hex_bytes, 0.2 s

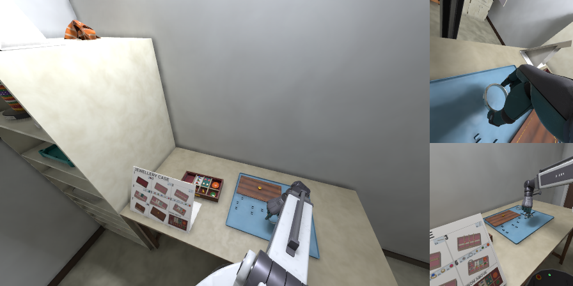R 327 848 383, 2 100 1, -97 2 -24, 36, tips 15 6 122, 15 84 123, 7 32 71, -8 28 65, -17 31 57. Base. Camera 934, 0 63 78, 100 0 0

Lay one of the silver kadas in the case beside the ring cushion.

6599AC7E08108027B3C4C80080080080080080080080C7ED7F68117EC800800800800800800
